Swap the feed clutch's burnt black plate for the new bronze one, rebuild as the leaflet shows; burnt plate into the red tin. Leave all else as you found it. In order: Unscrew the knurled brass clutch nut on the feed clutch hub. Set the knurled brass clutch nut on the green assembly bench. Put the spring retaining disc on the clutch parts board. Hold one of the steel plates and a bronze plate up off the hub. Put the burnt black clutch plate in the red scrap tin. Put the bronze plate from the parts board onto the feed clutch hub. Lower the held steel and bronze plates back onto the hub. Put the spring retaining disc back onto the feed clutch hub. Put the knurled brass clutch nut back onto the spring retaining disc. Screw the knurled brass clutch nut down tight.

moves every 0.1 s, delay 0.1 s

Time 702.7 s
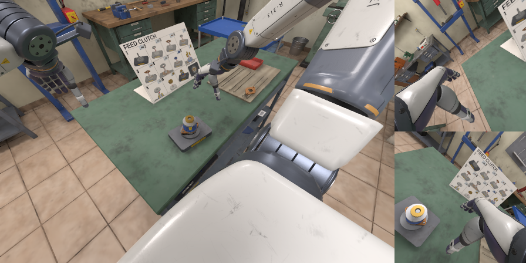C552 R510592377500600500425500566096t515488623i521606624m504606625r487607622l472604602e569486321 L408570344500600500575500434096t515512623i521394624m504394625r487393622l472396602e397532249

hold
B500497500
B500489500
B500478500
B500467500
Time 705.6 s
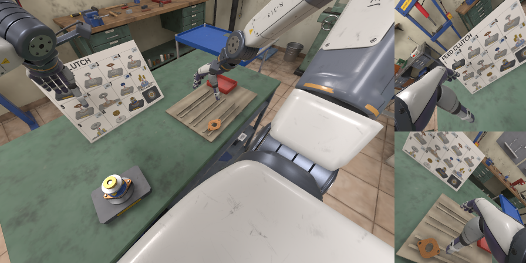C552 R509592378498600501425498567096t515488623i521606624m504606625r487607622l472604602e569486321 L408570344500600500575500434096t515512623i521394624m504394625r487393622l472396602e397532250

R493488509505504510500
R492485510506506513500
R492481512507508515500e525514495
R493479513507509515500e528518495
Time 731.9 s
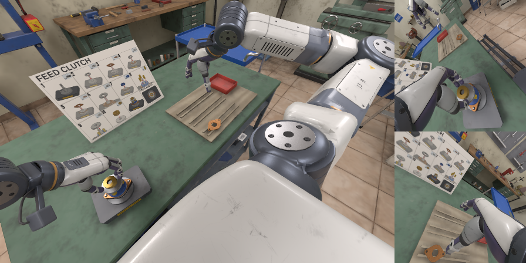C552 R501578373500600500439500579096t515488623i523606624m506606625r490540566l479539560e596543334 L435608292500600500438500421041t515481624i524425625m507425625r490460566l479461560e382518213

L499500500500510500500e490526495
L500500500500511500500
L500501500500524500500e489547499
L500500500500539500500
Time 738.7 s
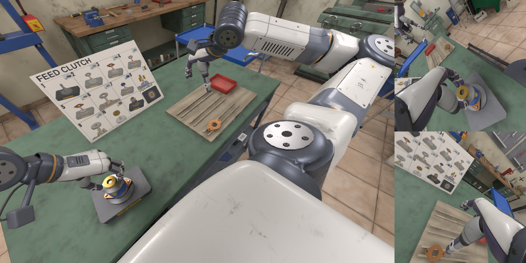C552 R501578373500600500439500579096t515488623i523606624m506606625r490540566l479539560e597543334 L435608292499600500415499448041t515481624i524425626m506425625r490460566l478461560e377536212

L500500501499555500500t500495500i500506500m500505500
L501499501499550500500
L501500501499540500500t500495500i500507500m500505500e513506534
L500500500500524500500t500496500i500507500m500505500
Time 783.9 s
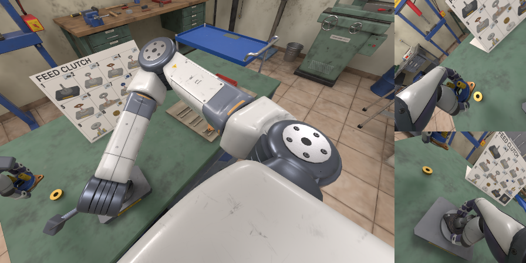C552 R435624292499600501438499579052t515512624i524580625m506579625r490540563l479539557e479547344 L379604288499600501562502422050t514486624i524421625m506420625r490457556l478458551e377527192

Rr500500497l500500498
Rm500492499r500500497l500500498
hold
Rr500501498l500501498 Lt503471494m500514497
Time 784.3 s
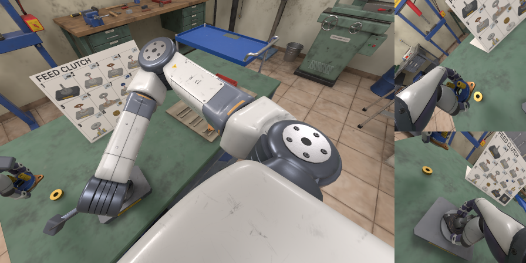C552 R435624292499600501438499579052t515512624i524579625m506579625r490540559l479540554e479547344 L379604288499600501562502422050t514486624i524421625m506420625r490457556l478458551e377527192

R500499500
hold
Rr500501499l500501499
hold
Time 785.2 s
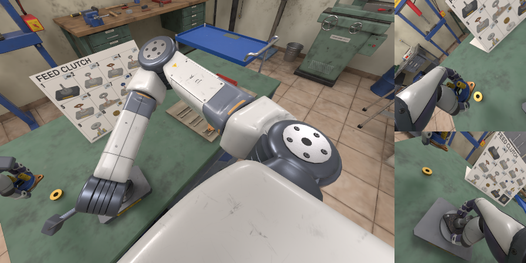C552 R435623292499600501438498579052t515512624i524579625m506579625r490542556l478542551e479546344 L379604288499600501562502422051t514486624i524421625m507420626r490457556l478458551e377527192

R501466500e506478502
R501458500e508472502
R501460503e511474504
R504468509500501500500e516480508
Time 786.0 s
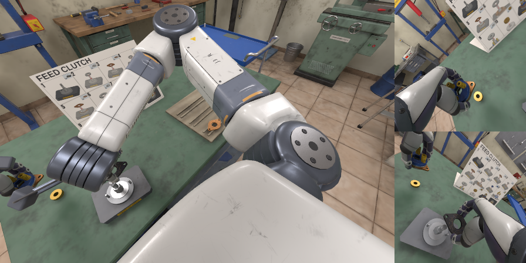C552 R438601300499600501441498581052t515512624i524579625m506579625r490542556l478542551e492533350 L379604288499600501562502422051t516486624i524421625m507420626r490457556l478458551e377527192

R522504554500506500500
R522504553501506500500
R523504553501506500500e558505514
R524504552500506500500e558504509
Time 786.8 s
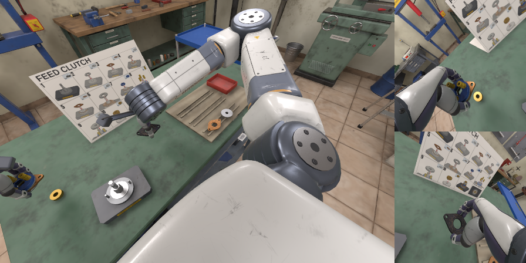C552 R457605343499600501456499590052t515512624i524579625m506579625r490542556l478542551e538538362 L379604288499600501562502422051t516486624i524421625m507420626r490457556l478458551e377527191

R528504550501506500500
R529504549501506500500
R531505549500506500500
R531504549500506500500 Lt501470493
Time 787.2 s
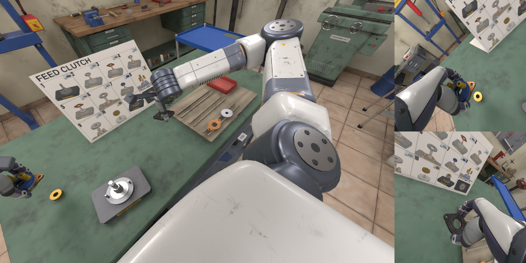C552 R468607363500600501464499593052t515512624i524579625m506579625r490542556l478542551e557542359 L379604288499600501562502422051t516486624i524421625m507420626r490457556l478458551e377527192

R532504548500507500500
R532504547501507500500e528505488
R533504546501506500500e523505489
R534503547501506500500e521506489
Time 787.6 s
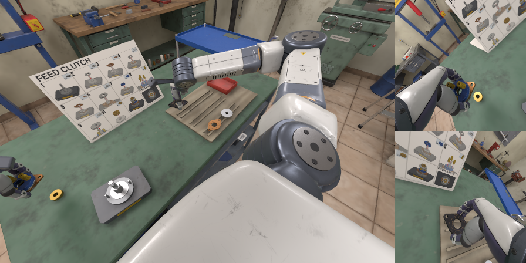C552 R481609383500600500472500596052t515512624i524579625m506579625r490542556l478542551e571546354 L379604288499600501562502422051t515486624i524421625m507420626r490457556l478458551e377527191

R536504546500506500500e518506490
R536504545500507500500
R537504544500507500500
R538504544500506500500
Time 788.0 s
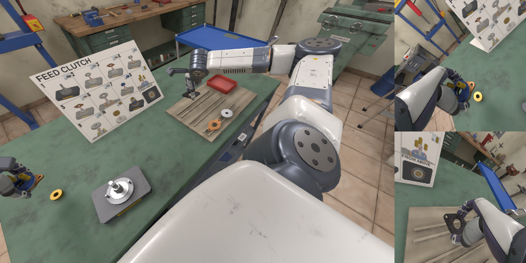C552 R495611402500600500481500598052t515512624i524579625m506579625r490542556l478542551e578548350 L379604288499600501562502422051t515486624i524421625m507420626r490457556l478458551e377527192

R538504543501506500500
R539504542501506500500
R539504541501506500500
R540504541500506500500
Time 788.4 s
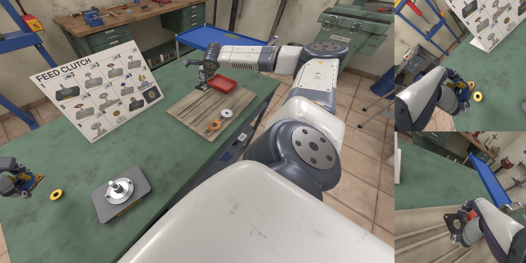C552 R511613420500600500489500599052t515512624i524579625m506579625r490542556l478542551e581550348 L379605288499600501562502422051t515486624i524421625m507420626r490457556l478458551e377527192

R541504541500507500500 Lt503471493
R540503539501506500500
R537503535501505500500
R532503529501505500500
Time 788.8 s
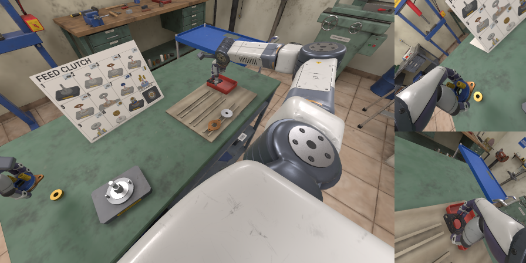C552 R527615436500600500498500600052t515512624i524579625m506579625r490542556l478542551e580550349 L379604288499600501562502422050t515486624i524421625m507420626r490457556l478458551e377527192

R525502521501504500500
R517501514e494496503 Le501499500
R509500507500501500500
hold
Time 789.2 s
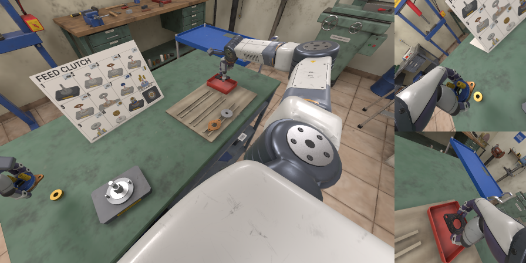C552 R538616446500600500503500600052t515512624i524579625m506579625r490542556l478542551e578549350 L379604288499600501562502422050t515486624i524421625m507420626r490457556l478458551e377526192

hold
hold
hold
R500503500
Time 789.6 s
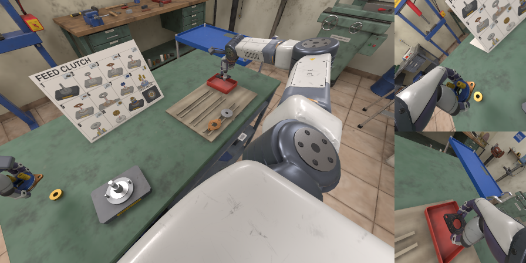C552 R539616446500600500503500600052t515512624i524579625m506579625r490542556l478542551e577549351 L379604288499600501562502422050t515486624i524421625m507420626r490457556l478458551e377526192

R501508500
R501515500
R501520500
R500521500
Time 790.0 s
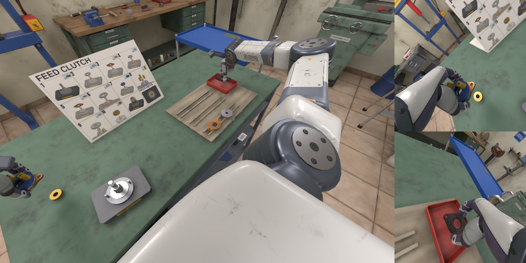C552 R539620447500600500503500600052t515512624i524579625m506579625r490542556l478542551e576549351 L379604288499600501562502422050t515486624i524421625m507420626r490457556l478458551e377526192

R500518500
R500513499
R501509499t500512499i499494500m500494499
Rt500504500i500498500m500498500
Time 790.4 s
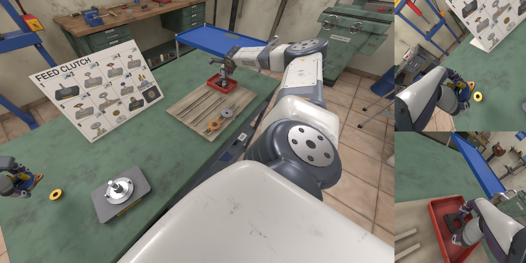C552 R539628446500600500503500600052t515512624i524579625m506579625r490542556l478542551e574550353 L379604288499600501562502422050t515486624i524421625m507420626r490457556l478458551e377526192

R500501500t500499500i500501500m500501500
Rt500497500i500503500m500503500
Rt500497500i500504500m500504500
Rt500498500m500504500r500499502l500499501
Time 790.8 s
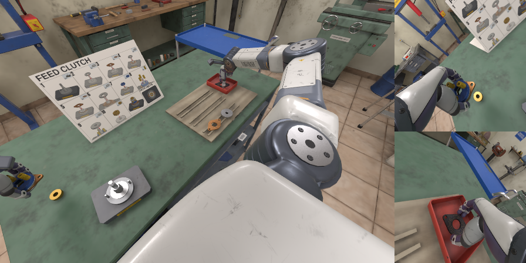C552 R539628447500600500503500600057t515510624i524582626m506581626r490542556l478542551e574550353 L379604288499600501562502422050t515486624i524421625m507420626r490457556l478458551e377526192

Rr501497503l500500503
Rr500499506l500499503
Rr500500504l501497504
Rr500500503l501498503
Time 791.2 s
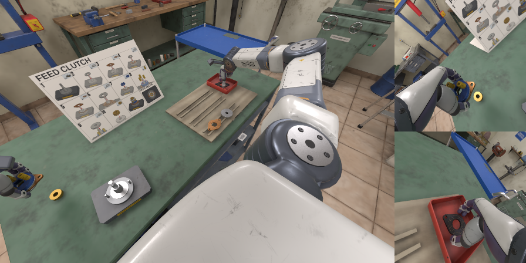C552 R539628447500600500503500600060t515509624i524584626m506584626r490540561l478541554e574550353 L379604288499600501562502422050t515486624i524421625m507420626r490457556l478458551e377526192

R501499500r500500502l501499503
R501494500r500500502
R501488499
R500477499r500500501
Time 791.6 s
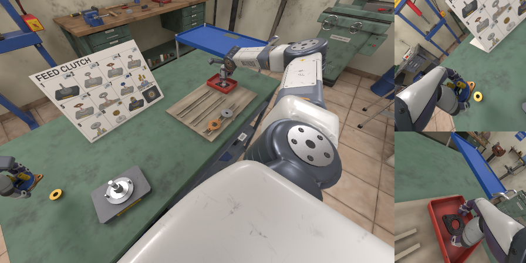C552 R539626447500600500503500600061t515509624i524584626m506584626r490540564l479539557e574550353 L379604288499600501562502422050t515486624i524421625m507420626r490457556l478458551e377526192

R500470497500499500500t500497500i500504500m500504500r500500501l500500501
R497473488500496500500r500500502
R496483477500493500500l500500502
R493493465500489500500 Lt504471493
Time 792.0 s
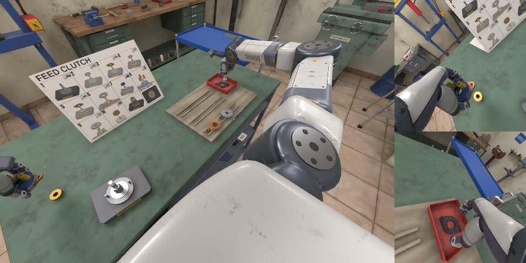C552 R538616443500600500500500600066t515506624i524587626m506588626r490540565l479539558e579549350 L379604288499600501562502422050t515486624i524421625m507420626r490457556l478458551e377526192

R491499456500486500500
R489501450500484500500
R489502447500483500500
R489502446499483501500
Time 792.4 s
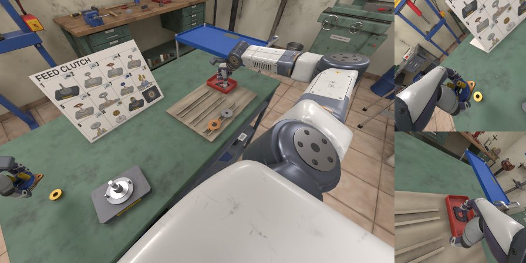C552 R534616425500600501480499598067t515506624i524588626m506588626r490540566l479539560e591553340 L379604288499600501562502422050t517486624i524420625m506420626r490457556l478458551e377526192

R489502447499483501500e524510472 Lt501471493
R488503447499483500500e521510473
R488503447499483500500e518510474
R488503447499483500500e517508474
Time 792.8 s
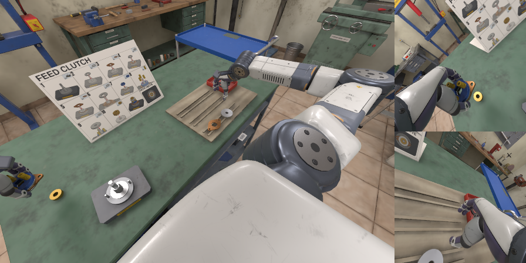C552 R529616404500600501458499591067t515506624i524588626m506588626r490540566l479539560e601557329 L379604288499600501562502422050t516486624i524421625m507420626r490457556l478458551e377526192

R489503447499483501500
R489502447499483501500
R489502448499484500500
R489502452500485500500e510502480
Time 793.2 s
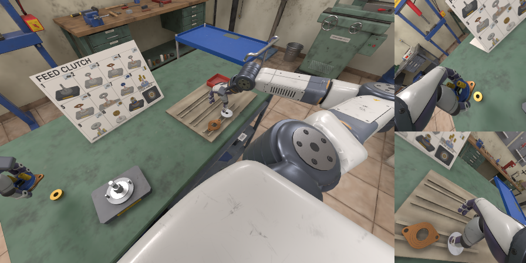C552 R524617382500600501438499578067t515506624i524588626m506588626r490540566l479539560e608560318 L379604288499600501562502422050t516486624i524421625m507420626r490457556l478458551e377526192

R491502459500487500500e508503483
R494502470499490501500e505501488 Lt500471493
R497501481499494500500e503500493
R498501491499497500500
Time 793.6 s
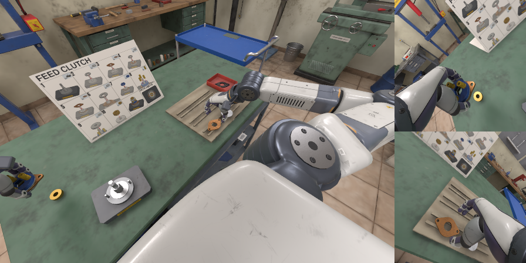C552 R521618368500600501426499567067t515506624i524588626m506588626r490540566l479539560e611560311 L379604288499600501562502422050t515486624i524421625m507420626r490457556l478458551e377526192

hold
R500500500
hold
hold
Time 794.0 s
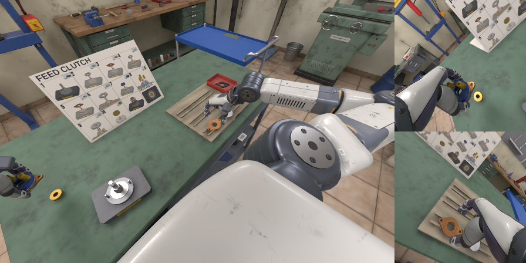C552 R520618366500600500425499566067t515506624i524588626m506588626r490540566l479539560e611560310 L379604288499600501562502422050t515486624i524421625m507420626r490457556l478458551e377526192

R501506500
R501512500
R500520500
R500523500t500506500i500496500m500495500
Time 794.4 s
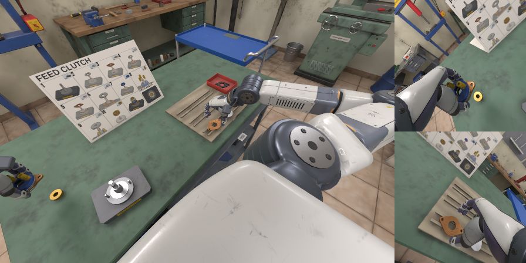C552 R521621366500600500425499566067t515506624i524588626m506588626r490540566l479539560e611560311 L379604288499600501562502422050t515486624i524421625m507420626r490457556l478458551e377526192

R500521500 Lt503471494m500515496
R500515500i500496500m500495500
Rt500504500i500495500m500495500e499503501
R501502500t500499500i500495500m500495500
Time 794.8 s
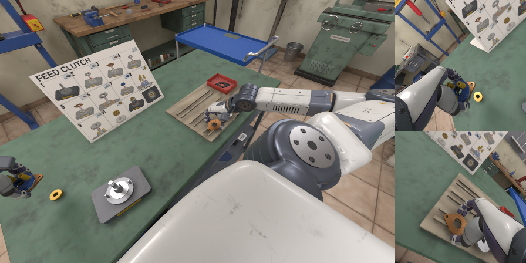C552 R520629366500600500425500566057t515511624i524583626m506583626r490540566l479539560e610560313 L379604288499600501562502422051t515486624i524421625m507420626r490457556l478458551e377526192

R501500500i500495500m500495500
Rt501504500i500499500m500498499
Rt501516499i499496500m500496499r500500498l500501498
Rt502525497i499492499m500492498r500500497l501500497
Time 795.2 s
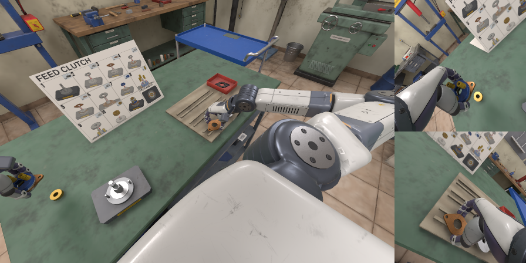C552 R521629366500600500425500566054t515510624i524580626m506579625r490540566l479539560e610561313 L379604288499600501562502422051t515486624i524421625m507420626r490457556l478458551e377526192

Rt501525496i499490499m500490498r500500497l501500497
Rt501524496i499487498m500487497r500500497l501501497
Rr500500497l501500498
Rr500500497l500500498
Rr500500497l500500498
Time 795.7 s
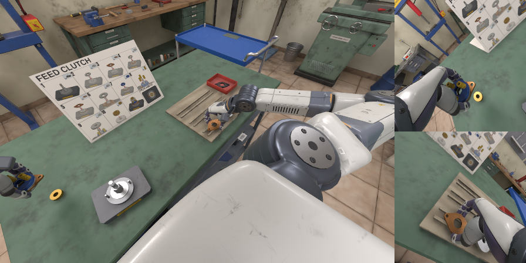C552 R521629366500600500425499566051t515513625i524580626m507579625r490540562l479540555e610561313 L379604288499600501562502422051t515486624i524421625m507420626r490457556l478458551e377526192

R500497500
R500491500r500501497l500501498
R493484499
R482480499500501500500
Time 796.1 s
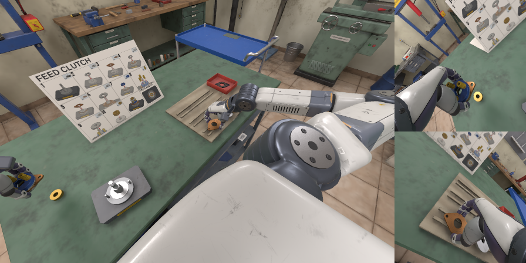C552 R520628366500600500425500566051t515513625i524580625m507579625r490540558l479540553e610560312 L379604288499600501562502422051t515486624i524421625m507420626r490457556l478458551e377526192

R467481497500502500500t502525495r499501499l500501499
R455486496e475498542
R446490493500502500500e466492552
R444490491500502500500r500501499e458482556
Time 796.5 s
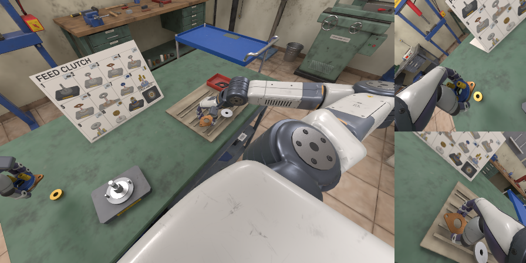C552 R509621365500600500426500567051t515513625i524580625m507579625r490542557l478541552e605560323 L379604288499600501562502422051t515486624i524421625m507420626r490457556l478458551e377526192

R444490486500502500500
R445490482500503500500
R445490478500503501500
R448489475500503501500
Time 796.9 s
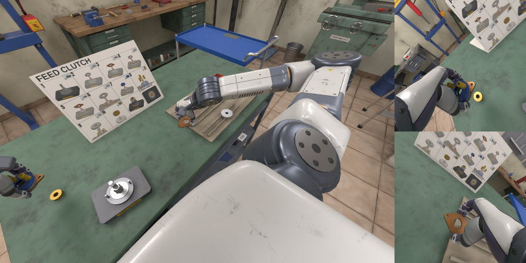C552 R486617360500600500428500570051t515513624i524580625m507579625r490542556l478542551e585551345 L379604288499600501562502422051t515486624i524421625m507420626r490457556l478458551e377526192

R450489470
R453489466500503500500
R457489463500503500500
R460489459500503500500e429485512
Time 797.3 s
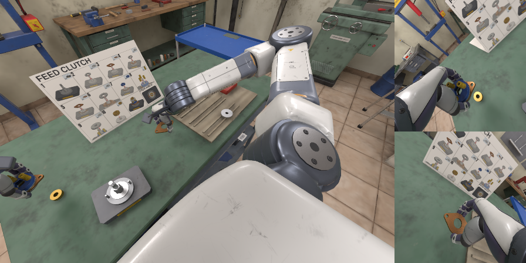C552 R465613349500600500431499572051t515513624i524580625m507579625r490542556l478542551e559544359 L379604288499600501562502422051t515486624i524421625m507420626r490457556l478458551e377526192

R464489456500502500500e429485505
R467489453500502500500e429487499
R470490450500503500500e429490494
R474491448e431491488
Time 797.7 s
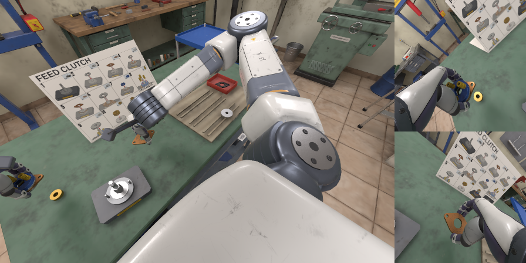C552 R449608331500600501434499575051t515513624i524580625m507579625r490542556l478542551e530538362 L379604288499600501562502422051t515486624i524421625m507420626r490457556l478458551e377526192

R478493446500502500500e433494483
R482495444500502500500e434493477
R485497446500502500500e438492472
R488498450500502500500e445495470
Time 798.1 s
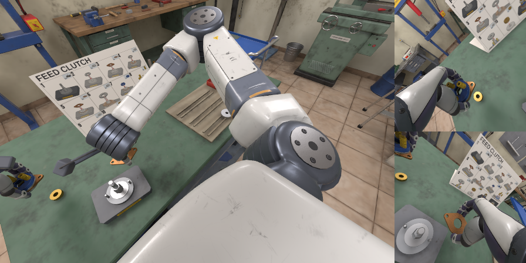C552 R440606310500600501436499577051t515513624i524580625m507579625r490542556l478542551e502535356 L379604288499600501562502422051t515486624i524421625m507420626r490457556l478458551e377526192

R492500460e459500475 Lt504470493m499514496
R496500472499501500500
R499500486
R500499495
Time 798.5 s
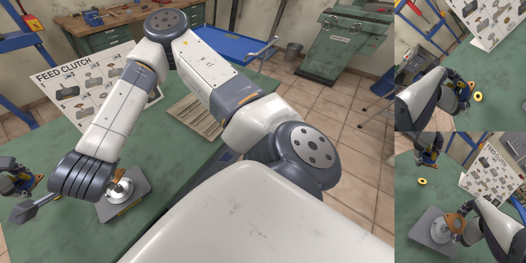C552 R436606293500600501438499579051t515513624i524580625m507579625r490542556l478542551e484534346 L379604288499600501562502422050t516486624i524421625m506421625r490457556l478458551e377526192

hold
Lt501470493
hold
R500500500
R500503500
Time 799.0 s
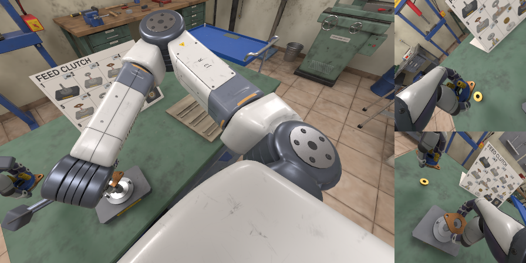C552 R436606291500600500438500579051t515513624i524580625m507579625r490542556l478542551e483534345 L379604288499600501562502422050t516486624i524421625m506421625r490457556l478458551e377526192

R501508500500499500500
R501516500
R501523500
R500524500 Lt500470493
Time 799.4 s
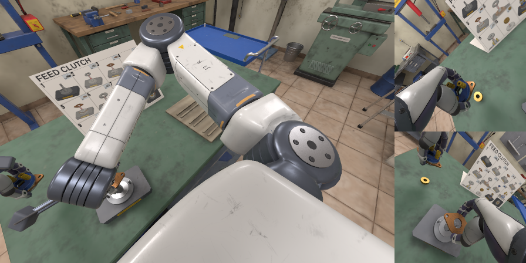C552 R436609292500600500438500578051t515513624i524580625m507579625r490542556l478542551e482537345 L379604288499600501562502422050t516486624i524421625m506421625r490457556l478458551e377526192

R500521499e494510497
R500515499e496507498
R501511500e498506499
R501505500
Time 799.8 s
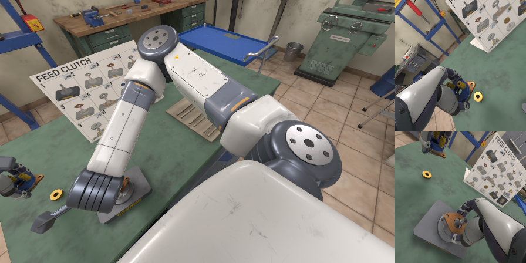C552 R436618291500600500438500578051t515513624i524580625m507579625r490542556l478542551e480542344 L379604288499600501562502422050t515486624i524421625m506420625r490457556l478458551e377526192

hold
hold
hold
R500501500
R500502500
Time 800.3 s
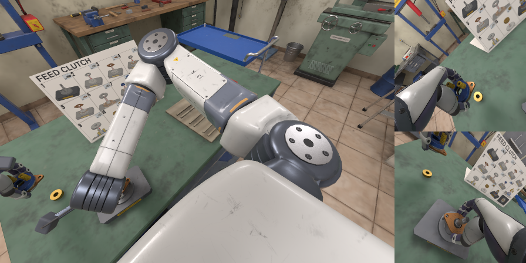C552 R436620291500600500438500578051t515513624i524580625m507579625r490542556l478542551e480543344 L379604288499600501562502422050t515486624i524421625m506420625r490457556l478458551e377526192

R500504500
R501504500
R501503500
hold
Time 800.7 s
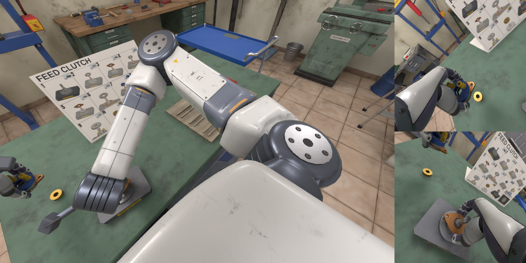C552 R436621292500600500438500578051t515513624i524580625m507579625r490542556l478542551e480544344 L379604288499600501562502422050t515486624i524421625m506420625r490457556l478458551e377526192

hold
hold
R500502499
R500505499
R500506500
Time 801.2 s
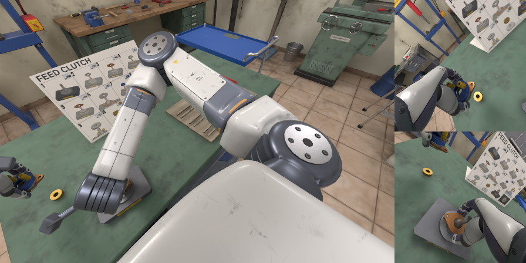C552 R436622291500600500438500578051t515513624i524580625m507579625r490542556l478542551e480544344 L379604288499600501562502422050t515486624i524421625m506420625r490457556l478458551e377526192

R500506500t501518497i499491499m500491498
Rt500506500i500497500m500497500
Rt500499500i500501500m500501500
Rt500497500i500503500m500503500
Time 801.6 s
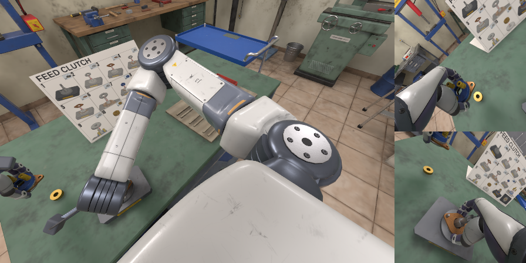C552 R435624292500600500438500578053t515512625i524580626m507579626r490542556l478542551e479546344 L379604288499600501562502422050t515486624i524421625m506420625r490457556l478458551e377526192

Rt500496500i500505500m500505500
Ri500505500m500505500r500500503l500499502
R501500500i500502500m500503500r500499504l501498506
Rt501500500r500500505
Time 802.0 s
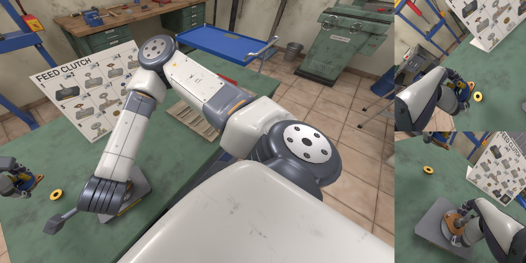C552 R435624291500600500438500578062t515508625i524585626m507585625r490542558l478541553e479546344 L379604288499600501562502422050t515486624i524421625m506420625r490457556l478458551e377526192

Rt500501500r500499504l500499502
Rr500500503l500500502
Ri499500500
Rr500500502
Rl500500502
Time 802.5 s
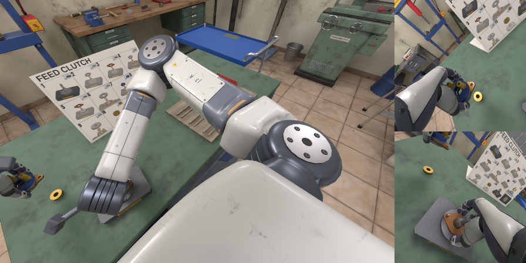C552 R436624292500600500438500578062t515509625i524585626m507585625r490541564l478539558e479546344 L379604288499600501562502422050t515486624i524421625m506420625r490457556l478458551e377526192

Rr500500502
Rr500499501
Rm499500500r500499501
R500497500r500499501l501500500
R500491500
R500479500
